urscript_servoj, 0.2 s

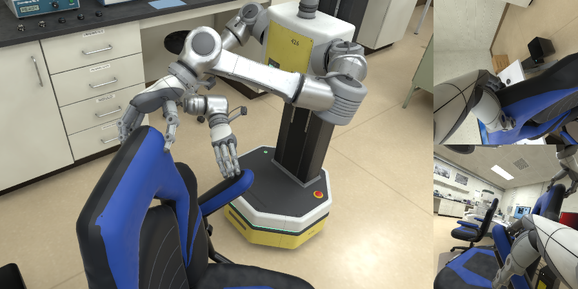R joints 54 14 -47 92 -136 35 -148, 559 262 828, 7 68 -73, 62 55 56, 104, tips 9 -10 133, 25 113 134, 7 113 135, -11 113 131. L joints 90 55 -64 82 58 -71 -19, 846 301 1075, 47 62 -63, -67 71 19, 58, tips 13 -16 134, 25 -91 135, 7 -90 135, -11 -89 131. Torso joints 535. Camera 1085 823 1552, -48 -60 -64, -80 59 4
servoj([0.9498, 0.2488, -0.8264, 1.6091, -2.3677, 0.6133, -2.5896]) # right
rq_move(0) # right
set_thumb([0.009, -0.010, 0.133]) # right
set_index([0.025, 0.113, 0.134]) # right
set_middle([0.007, 0.113, 0.135]) # right
set_ring([-0.011, 0.113, 0.131]) # right
servoj([1.5679, 0.9611, -1.1217, 1.4321, 1.0058, -1.2322, -0.3274]) # left
rq_move(112) # left
set_thumb([0.013, -0.016, 0.134]) # left
set_index([0.025, -0.091, 0.135]) # left
set_middle([0.007, -0.090, 0.135]) # left
set_ring([-0.011, -0.089, 0.131]) # left
set_torso([0.535])

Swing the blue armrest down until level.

servoj([1.0168, 0.2158, -0.9620, 1.5586, -2.3667, 0.5261, -2.6196]) # right
rq_move(1) # right
set_index([0.027, 0.108, 0.136]) # right
servoj([1.5696, 0.9579, -1.1228, 1.4249, 1.0073, -1.2309, -0.3320]) # left
rq_move(148) # left
set_thumb([0.015, -0.052, 0.125]) # left
set_index([0.024, -0.071, 0.133]) # left
set_middle([0.007, -0.081, 0.134]) # left
set_ring([-0.012, -0.084, 0.130]) # left
